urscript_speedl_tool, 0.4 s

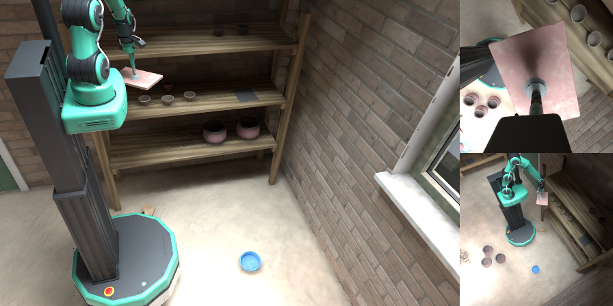R -386 739 1302, 4 100 4, 51 -6 86, 0. Camera 1847, 4 67 74, 100 -5 0

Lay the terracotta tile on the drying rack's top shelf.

speedl(in_tool([0.000, 0.006, -0.086, 0.00, 0.00, 0.00]), a=5)
rq_move(255)
